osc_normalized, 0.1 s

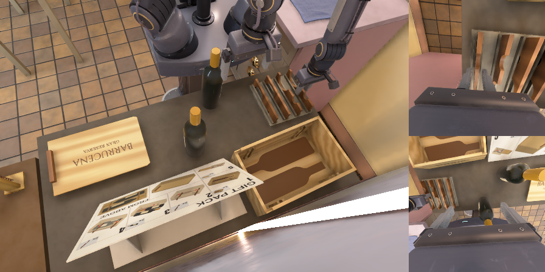R 375 -34 1124, 0 0 -100, 0 -100 0, 110. L 351 287 845, 0 0 -100, 0 -100 0, 24. Base. Camera 721 -296 1625, -36 17 -92, 34 94 4

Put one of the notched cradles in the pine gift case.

[0.000, 0.000, 0.000, 0.000, 0.000, 0.000, -1.00, 0.000, 0.000, 0.000, 0.000, 0.000, 0.000, 1.00, 0.000, 0.000, 0.000]
